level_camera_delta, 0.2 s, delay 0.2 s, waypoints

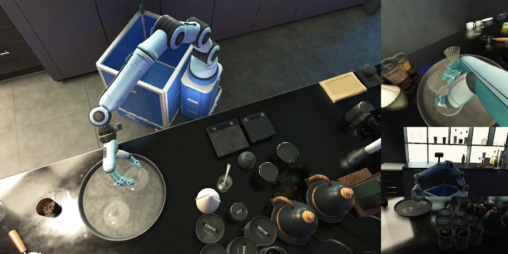R -186 1046 301, 71 63 -31, -40 0 -91, 46, tips 17 23 148, 25 87 150, 5 86 149, -15 81 145, -33 83 130. Camera 1120, 3 90 44, 100 -4 0

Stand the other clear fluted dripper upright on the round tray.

R500500500500500500506t501497500i500504500m500504500r500505500l500505500
